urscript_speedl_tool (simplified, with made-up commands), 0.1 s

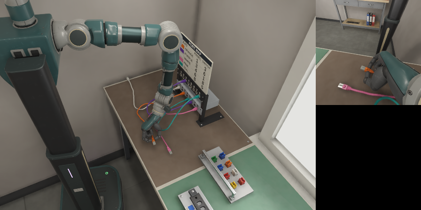R -23 1053 744, 22 85 -48, -95 6 -32, 2, tips 18 34 107, 18 58 108, 7 45 62, -10 43 55, -22 42 50. Base. Camera 1908, 0 73 68, 100 0 0

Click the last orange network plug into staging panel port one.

speedl(in_tool([0.011, -0.086, -0.158, 0.25, -0.01, -0.59]), a=5)
rq_move(255)
set_thumb([0.000, 0.000, 0.000])
set_index([0.000, 0.000, 0.000])
set_middle([0.000, 0.000, 0.000])
set_ring([0.000, 0.000, 0.000])
set_little([0.000, 0.000, 0.000])
set_base([0.000, 0.000, 0.00])
